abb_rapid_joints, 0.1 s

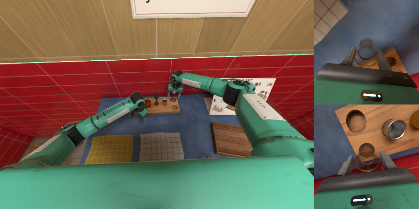R joints 72 21 -95 58 -98 71 -133, 721 -171 78, 0 0 -100, 13 99 0, 72. L joints 41 25 -63 96 47 -94 14, 534 95 66, 1 0 -100, 70 72 1, 57. Torso joints 829. Base. Camera 132 -3 752, 60 -3 -80, -4 -100 0
T_ROB_R: MoveAbsJ [72.2,21.1,-95.4,57.9,-98.5,71.1,-133.3], vmax, fine, tool0;
T_ROB_R: g_MoveTo 72.4;
T_ROB_L: MoveAbsJ [41.4,25.1,-63.3,96.3,46.8,-94.4,14.3], vmax, fine, tool0;
T_ROB_L: g_MoveTo 56.6;
Set_torso [829.0];
Set_base [0.0,0.0,0.0];

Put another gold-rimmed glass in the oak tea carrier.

T_ROB_R: MoveAbsJ [73.0,21.6,-95.3,59.1,-98.2,71.9,-132.8], vmax, fine, tool0;
T_ROB_L: MoveAbsJ [41.8,25.3,-62.9,97.3,47.3,-95.5,14.7], vmax, fine, tool0;
T_ROB_L: g_MoveTo 46.7;
